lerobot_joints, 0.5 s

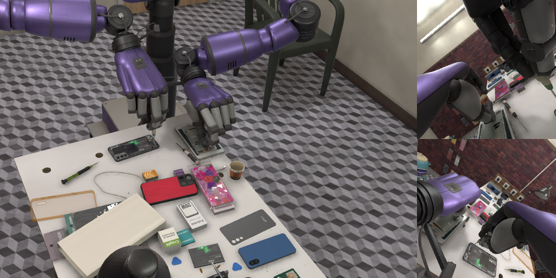R joints 92 64 -99 141 36 -73 83, 626 -311 113, 12 2 -99, 99 6 12, 0, tips 28 70 217, 41 92 219, 11 92 219, -18 75 98, -39 73 89. L joints 78 1 -106 99 -4 -94 104, 764 -168 59, 62 -6 -78, -78 7 -62, 12, tips 29 -54 196, 30 -110 198, 11 -76 130, -17 -70 116, -37 -69 104. Torso joints 396. Camera 1810 -852 1126, -65 42 -64, 48 87 8
{"right_j1.pos": 91.9, "right_j2.pos": 64.3, "right_j3.pos": -99.4, "right_j4.pos": 140.6, "right_j5.pos": 35.9, "right_j6.pos": -73.4, "right_j7.pos": 83.0, "right_grip.pos": 0, "right_thumb_x.pos": 27.8, "right_thumb_y.pos": 69.6, "right_thumb_z.pos": 217.1, "right_index_x.pos": 41.5, "right_index_y.pos": 91.9, "right_index_z.pos": 219.4, "right_middle_x.pos": 11.0, "right_middle_y.pos": 91.6, "right_middle_z.pos": 219.1, "right_ring_x.pos": -17.5, "right_ring_y.pos": 75.2, "right_ring_z.pos": 97.7, "right_little_x.pos": -38.7, "right_little_y.pos": 72.9, "right_little_z.pos": 89.2, "left_j1.pos": 78.1, "left_j2.pos": 1.1, "left_j3.pos": -106.4, "left_j4.pos": 99.4, "left_j5.pos": -4.0, "left_j6.pos": -93.9, "left_j7.pos": 104.5, "left_grip.pos": 7, "left_thumb_x.pos": 29.1, "left_thumb_y.pos": -54.3, "left_thumb_z.pos": 195.8, "left_index_x.pos": 30.2, "left_index_y.pos": -109.6, "left_index_z.pos": 197.9, "left_middle_x.pos": 11.0, "left_middle_y.pos": -76.0, "left_middle_z.pos": 129.9, "left_ring_x.pos": -17.2, "left_ring_y.pos": -70.5, "left_ring_z.pos": 115.6, "left_little_x.pos": -37.1, "left_little_y.pos": -68.5, "left_little_z.pos": 104.0, "t1.pos": 396.4}

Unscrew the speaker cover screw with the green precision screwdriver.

{"right_j1.pos": 90.6, "right_j2.pos": 48.9, "right_j3.pos": -97.5, "right_j4.pos": 137.5, "right_j5.pos": 40.7, "right_j6.pos": -103.3, "right_j7.pos": 110.7, "right_grip.pos": 0, "right_thumb_x.pos": 27.6, "right_thumb_y.pos": 79.1, "right_thumb_z.pos": 214.0, "right_index_x.pos": 39.9, "right_index_y.pos": 86.6, "right_index_z.pos": 217.6, "right_middle_x.pos": 10.8, "right_middle_y.pos": 86.7, "right_middle_z.pos": 217.0, "right_ring_x.pos": -18.2, "right_ring_y.pos": 75.3, "right_ring_z.pos": 97.5, "right_little_x.pos": -37.8, "right_little_y.pos": 72.8, "right_little_z.pos": 89.4, "left_j1.pos": 78.1, "left_j2.pos": 1.1, "left_j3.pos": -106.5, "left_j4.pos": 99.3, "left_j5.pos": -4.0, "left_j6.pos": -93.9, "left_j7.pos": 104.5, "left_grip.pos": 7, "left_thumb_x.pos": 29.3, "left_thumb_y.pos": -54.0, "left_thumb_z.pos": 195.8, "left_index_x.pos": 30.1, "left_index_y.pos": -109.2, "left_index_z.pos": 197.8, "left_middle_x.pos": 11.0, "left_middle_y.pos": -76.3, "left_middle_z.pos": 130.3, "left_ring_x.pos": -17.3, "left_ring_y.pos": -70.6, "left_ring_z.pos": 115.8, "left_little_x.pos": -37.3, "left_little_y.pos": -68.3, "left_little_z.pos": 103.2, "t1.pos": 396.8}
